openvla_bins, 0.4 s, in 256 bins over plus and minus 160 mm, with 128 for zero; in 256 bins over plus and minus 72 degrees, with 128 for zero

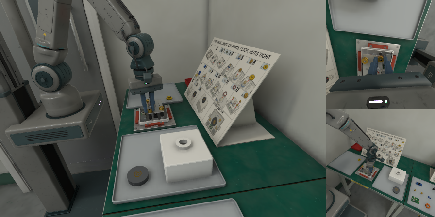R -53 -1 664, 9 88 46, -94 22 -24, 16. Base. Camera 376, -9 -88 -47

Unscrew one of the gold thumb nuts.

128 128 128 128 128 128 61 128 128 128
